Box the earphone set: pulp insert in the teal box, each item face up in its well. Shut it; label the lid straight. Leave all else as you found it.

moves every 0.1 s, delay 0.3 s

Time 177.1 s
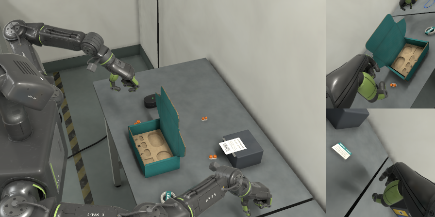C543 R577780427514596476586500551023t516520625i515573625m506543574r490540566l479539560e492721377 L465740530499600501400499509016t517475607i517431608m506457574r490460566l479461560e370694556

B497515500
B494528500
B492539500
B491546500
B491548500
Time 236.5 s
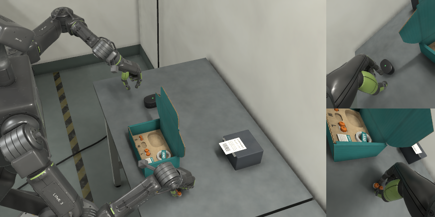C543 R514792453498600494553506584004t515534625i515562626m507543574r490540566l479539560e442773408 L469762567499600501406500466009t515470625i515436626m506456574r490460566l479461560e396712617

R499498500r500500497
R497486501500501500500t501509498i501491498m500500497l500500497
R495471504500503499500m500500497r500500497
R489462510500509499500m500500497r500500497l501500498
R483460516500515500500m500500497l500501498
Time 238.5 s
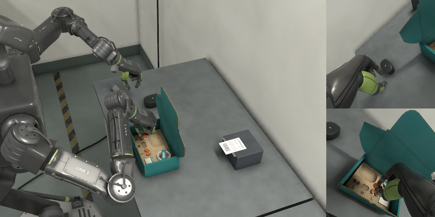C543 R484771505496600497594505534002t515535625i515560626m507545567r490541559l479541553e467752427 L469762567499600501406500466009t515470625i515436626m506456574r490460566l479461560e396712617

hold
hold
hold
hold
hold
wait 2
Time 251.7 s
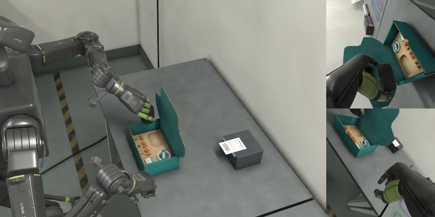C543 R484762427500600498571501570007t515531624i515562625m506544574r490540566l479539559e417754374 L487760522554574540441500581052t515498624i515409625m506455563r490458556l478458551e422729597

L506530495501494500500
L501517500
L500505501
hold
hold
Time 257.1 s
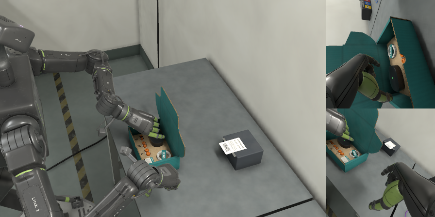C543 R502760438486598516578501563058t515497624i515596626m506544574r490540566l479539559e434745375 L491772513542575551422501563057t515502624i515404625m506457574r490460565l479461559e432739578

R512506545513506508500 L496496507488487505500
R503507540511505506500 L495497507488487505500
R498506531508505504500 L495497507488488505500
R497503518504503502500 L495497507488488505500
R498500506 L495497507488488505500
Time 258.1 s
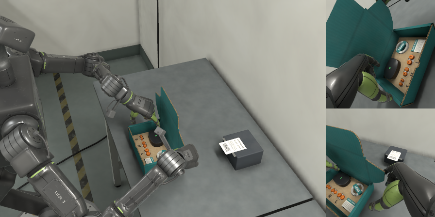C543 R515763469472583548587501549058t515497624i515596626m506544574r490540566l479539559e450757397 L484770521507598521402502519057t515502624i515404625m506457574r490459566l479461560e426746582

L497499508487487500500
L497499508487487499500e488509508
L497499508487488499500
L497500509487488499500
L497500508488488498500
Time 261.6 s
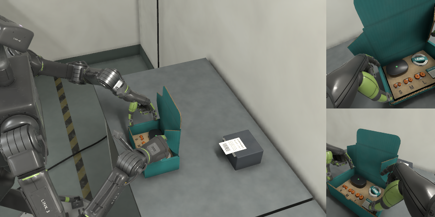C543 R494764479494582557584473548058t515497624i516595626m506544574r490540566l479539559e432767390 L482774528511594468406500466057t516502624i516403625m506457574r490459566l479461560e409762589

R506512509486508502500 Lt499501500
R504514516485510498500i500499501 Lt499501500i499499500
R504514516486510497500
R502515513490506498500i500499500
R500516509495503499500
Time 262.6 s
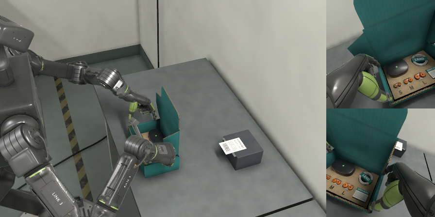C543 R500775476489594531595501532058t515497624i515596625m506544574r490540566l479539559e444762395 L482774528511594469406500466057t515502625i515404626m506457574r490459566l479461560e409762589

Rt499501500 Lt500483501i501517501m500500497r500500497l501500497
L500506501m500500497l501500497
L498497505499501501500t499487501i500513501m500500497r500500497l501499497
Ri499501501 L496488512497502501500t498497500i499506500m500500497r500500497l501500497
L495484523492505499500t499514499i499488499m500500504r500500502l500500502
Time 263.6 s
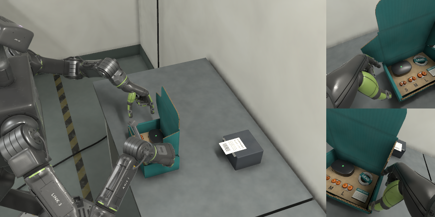C543 R500775476490594531595500532058t515496624i515595626m506544574r490540566l479539559e444762395 L479769536510590458404498473053t515500625i515406626m506457573r490460564l479461557e401761597

Rt500519501i501483501m500500497r500500497
Rt499511501i501488501m500500497r500500497l501501498
Rt498502500i500495500m500500497r500500497l500500498
R500499500500500500500t498500500i500496500m500500497r500500497l500500498
Rm500500497r500500497l500500498
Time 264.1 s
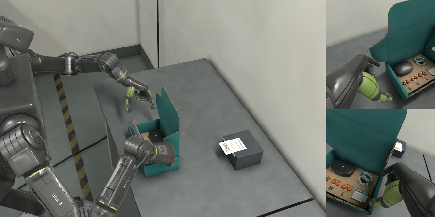C543 R500774476489594531595500532045t517507626i515590627m506544571r490540563l479539556e445761395 L479768540510588453403498477057t515502624i515403626m506457574r490460566l479461559e397760600

Rm500500497l500501498
Rm500500497r500501498l500501498
hold
R498501500t499497500i500503500m500501498r500501499l500501499
R497504500t499495499i500505499m500501500r499502500l500501500 L499500498501499500500
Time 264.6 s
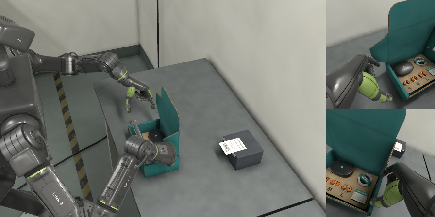C543 R501774476489594531595500532043t516507626i515586627m506544566r490540559l479540553e445761395 L479768540509588453403498477058t515503624i515403626m506457574r490460566l479461559e397760600

R496507500500499501500t499494499i500505499m500500502r499501501l500500501 L499500495502499500500
R496509500499499502500t499493499i500505499m500499504r500500503l501499503 L499500494502499500500
R496510500t498492500m500499504r500499503 L498499500500500500500
Rt499494500i500504500m500500504r500500503l500499503 L497496516494504498500
Rm500500503r500500503 L500493528490507497500
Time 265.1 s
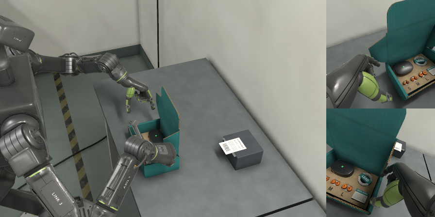C543 R500774476489594531595500532044t517508625i515590626m506545564r490542558l478541552e444761395 L479768539510589455403499476058t515503624i515403626m506457574r490460566l479461559e398760600

Rt498494499m500500503l500500502 L514489528491505497500
R498510501l501500502 L526488517495503498500
Rr500500501 L525492497
Rm500500501 L513497483
Rr500499501 L495499484
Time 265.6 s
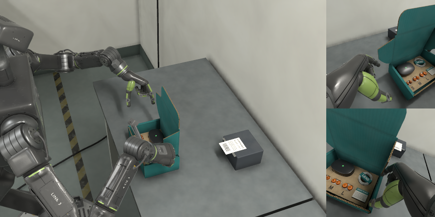C543 R499774476489594531595500533051t517502625i515592626m506544570r490541562l478540556e444761395 L480765546509583445401500483058t515503624i515403626m506457574r490460566l479461559e392758604

Rm500500501l500500501 L481500490
L477500490
L479499487
L483499482500500499500i500504500
L487499477501500496500
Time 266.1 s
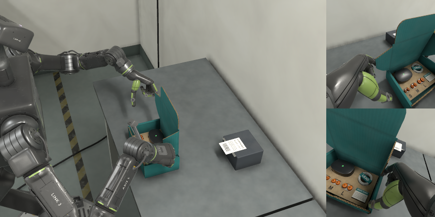C543 R500775476490594532595500533053t517500625i516591626m506544572r490540564l479540558e444762395 L483763542509583444401500484058t515503624i515402625m506457574r490460566l479461559e396758602

L492500474503500492500i501506501
L497501473504501488500i502505501
Rr500500501 L503501473505501486500
L509502476505501485500i503504501
L515502479505501485500
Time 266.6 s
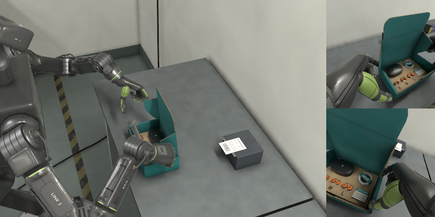C543 R500774476490594531595500532053t516500625i515592626m506544572r490540564l479540558e444761395 L475763531517583447402510483058t515502624i513403625m506457574r490460566l479461559e394764598

L518503483505501487500
L520502487504500489500i502498500
L518502492502500491500
L511501497501500495500i500496500
Li500496500
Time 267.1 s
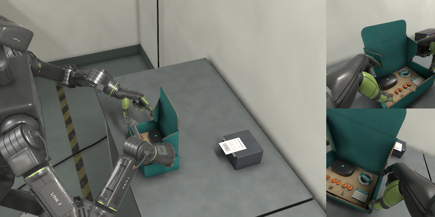C543 R500775476489594531595500533053t517500625i516592626m506544572r490540565l479540558e444762395 L481764521536581454407534486055t515502624i516408626m506457574r490460566l479461559e396770591

Li499496500
Li499496499
Li499496499
hold
L502501501i499496499
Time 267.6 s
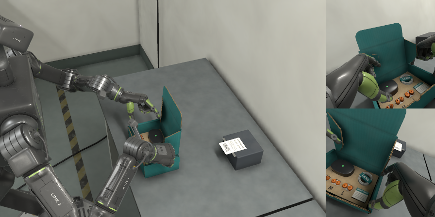C543 R500775476489594531595500533053t517500625i516592626m506544572r490540565l479540558e444762395 L486764518543579456410542487056t515502624i516406626m506457574r490460566l479461559e397772588

L503501502
hold
L502500501
hold
hold
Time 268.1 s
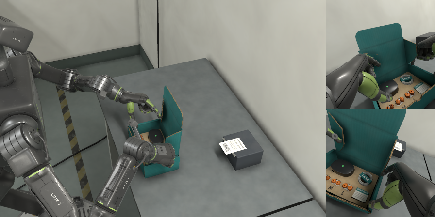C543 R500775476489594531595500533052t517500625i516592626m506544572r490540565l479540558e444762395 L486764518543579456410542487058t515502624i515403625m506457574r490460566l479461559e397772588

Li500498499
L497495502500500499500t500489500i500510500e500496505
L490485504501500497500t500488500i500512500
L488474502502498497500t500488500i500513500
L494466494502494499500t500489500i500512500
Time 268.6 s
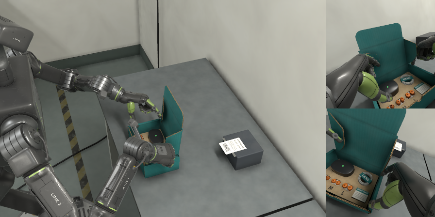C543 R500775476489594531595500533053t517500625i516592626m506544572r490540565l479540558e444762395 L486764519544578456410542487054t515500624i515406625m506457574r490460566l479461559e397771588

L503460486501491500500t500489500i500512500
L510459481501490501500t500490500i500512500
L513459479502490502500t500491500i500505500e552472470
L515459481502491502500t500501500e551457478
L517459484503493502500t501492498i501511498m500500499r500500499e546446486
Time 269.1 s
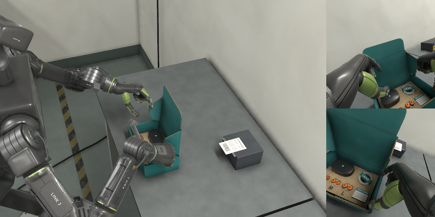C543 R500775476489594531595500533053t517500625i516592626m506544572r490540565l479540558e444762395 L484747516550578463413545479026t515482624i515426625m506457574r490460566l479461559e406769584

L520461487504496503500t500497500i500503500m499500500r500500499e538439494
L524468492503498503500t501490498i501509498m500500499e526442501
L528481500502499501500t499500501i499496501m500500501r500500501e513462502
L530494506e504484501
L527503508500500500500
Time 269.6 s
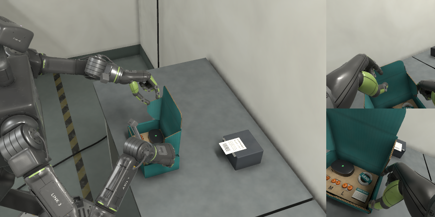C543 R500775476489594532595500533053t517500625i516592626m506544572r490540565l479540558e444762395 L494726507551582474415543470013t515474624i516435625m506457574r490460566l479461559e432745573

L520505508
L510503505t500501500
hold
hold
hold
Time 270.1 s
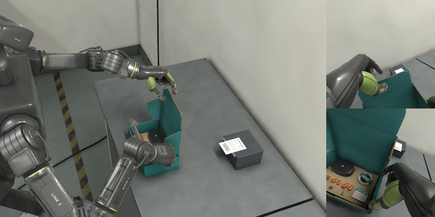C543 R500775476489594532595500533053t517500625i516592626m506544572r490540565l479540558e444761395 L507724509550583475415543470015t515474625i515432626m506457575r490460567l479461559e435735574

hold
hold
L499500501
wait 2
L500500501
hold
L501500501t500494500i500506500
R498508501 L504504503499500503500
R498507501 L508509504498499505500t500494500i500506500
L507512504498499504500t501495500i501506500
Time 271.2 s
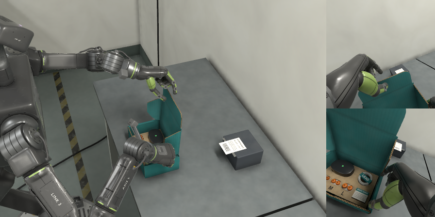C543 R500775476489594532595500533053t517500625i516592626m506544572r490540565l479540558e444761395 L507724509550583475415543470016t515475625i515432626m506457575r490460567l479461559e435735574

Rt498498500 L503513502499500502500t500495500i501506500
L500512502t500495500i501506500
L499511501t500495500i501506500
Ri499503499 L499507501t500495500i501506500
L500502501500500499500t500495500i500505499
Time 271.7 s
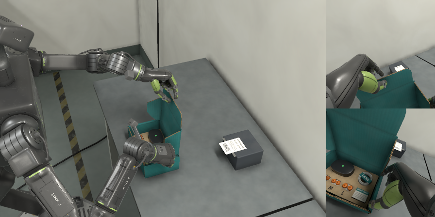C543 R500775476489594531595500533053t517500625i516592626m506544572r490540565l479540558e444761395 L509729510546585474413537468002t515466625i516441626m506457575r490460567l479461559e434737574

L498501501502500494500t500495498i501508497m500500499r500500499
L496503500505500488500t501487495i502513495m500500497r500500497l500499498
L495504499506500485500t502479491i503517492l501500497e493510508
L495504499506500484500m500500497r500500497l501500497e492510508
L496505499506500483500t501480493i503513494m500500497r500500497l501500498e491513506
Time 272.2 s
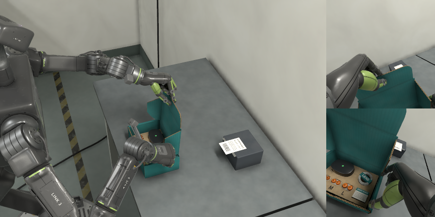C543 R500775476489594531594500533053t517500625i516592626m506544572r490540565l479540558e444761395 L509732510549583475414541469000t515464626i516447626m506457575r490460566l479461559e433740575

L496504500505500483500i503514494m500500497r500500497l500500498e491514505
L495505499505500483500e491514505
L495507498506500483500i499518492m500500497r500500497l500499498
L495508497506500483500
L496510497506500483500t497483493m500500497r500499497l500499498
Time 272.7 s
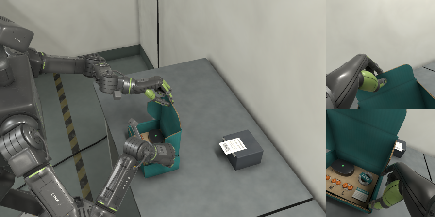C543 R499775476489594531594500533053t517500625i516593625m506544572r490540565l479540558e444762395 L507733510574566484432569475000t518462624i521446626m506457569r490460561l479461555e428747579

L496513497506500483500
L496517497506500484500m500500497r500499498l500499498e489514501
L497520498506500485500
L498522498506500486500t498484494i494518492m500499498r500499499l500499499
L500523498505501489500
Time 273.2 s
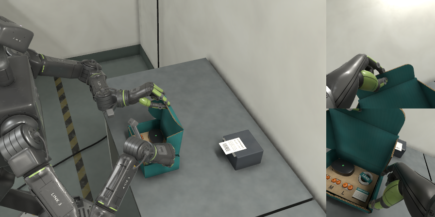C543 R499775476489594531595500533053t516500625i515593625m506544572r490540565l479540558e444762395 L504735509589544489455587482000t520461624i526448626m506457566r490459558l478459552e423754580

L502522499504500491500
L503522502503500494500t503486494i500518492m500499500r499499499
L503520502503500496500
L502514501
hold
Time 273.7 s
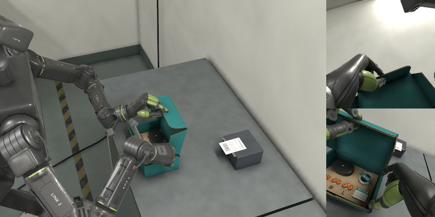C543 R499775476489594531595500533053t517500625i516593625m506544572r490540565l479540558e444761395 L503744508597522492478597490000t515460624i518447626m506456563r490458556l478458551e418761579

Lt502482494i494517492r500499500
hold
L502504499
Lt507483493i500517493
Re501506501 L500500502499499504500t505490497i501510497e501504502
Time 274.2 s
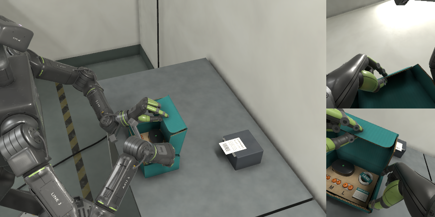C543 R499775476489594531595500533054t516500625i515593625m506544572r490540565l479540558e444761395 L503748509598517492482598492000t517462624i524449625m506455563r490457556l478458551e417763579

L495493500496499511500t501499500i500501500
L491487497495500516500t499502500i499499499
L490483497495500517500t499504500i499497499
L491483498494500517500t500510500i499491499m500501502r500501502l500501501
L493482498494500517500t500520500i498477499m500501506r500502503l501502503e512489495
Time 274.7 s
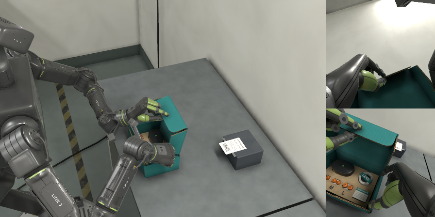C543 R499775476489594531595500533054t517500625i516593625m506544572r490540565l479540558e445763395 L502747508597523492476596490000t515461624i519446627m506455563r490457556l478458551e417764579

L494481499494500517500t500529500i497463497r500502506l501503504e515486494
L495480499494500517500t500526500i497472499m500500506r500500504l501501505e515486493
L495482499494500517500i498487500m500500505r500500503e515486490
L496484499494500517500i499499501m500500504r500500502l500500502e515486489
L497486500494500517500m500500503r500500502l500500502e514486489
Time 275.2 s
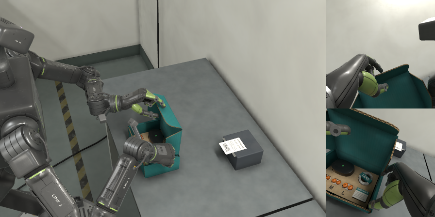C543 R499775476489594531595500533054t517499625i516593625m506544572r490540565l479540558e445763395 L497739506585552487447582480028t515482625i517421625m506456568r490459560l478460554e422759577

L498486500494500517500r500500502
L498488500495500517500r500500502l501500502
L499491500496499517500e513483489
L500494500497499517500r500501501e513477493
L500497501498499517500r500501501e512474497
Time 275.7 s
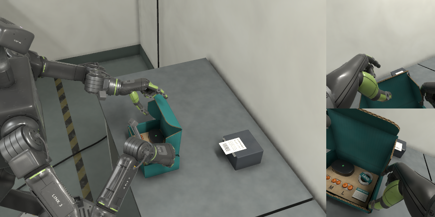C543 R499775476489594531595500533054t517499625i516593625m506544572r490540565l479540558e445763395 L494731505564574480424558472051t515498625i515408625m506456574r490459564l478461558e430752571

L501499501498499517500e511472497
L501499501498498518500e509474499
L503500501498499518500e508474497
L506502502497499517500e506478498
L509504504496499517500e504480501
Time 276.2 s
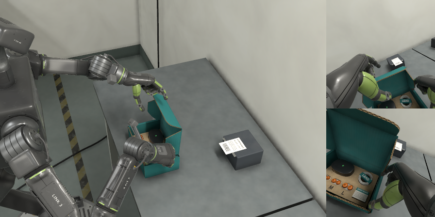C543 R499775476489594531595500533054t517499625i516593625m506544572r490540565l479540558e445763395 L493730505537590476410529468051t515498625i515408625m506456574r490460566l479461560e436739568

L512505506495500517500e503482501
L514506506494500516500e502484501
L514507506494500516500e502484500
L514508506494500516500e502485498
L514511506494500516500e503485495
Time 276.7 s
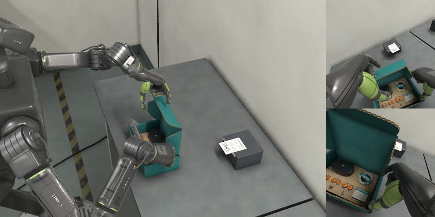C543 R499775476489594531595500533054t517499625i516593625m506544572r490540565l479540558e445763395 L496731506506595471406496466051t515498625i515408625m506456574r490460566l479461560e439727568

L512514505494500515500e502489495
L508517504495500512500e501496496
L500517502497500508500e500503499
L489512498e498504507
L480508494e496503513
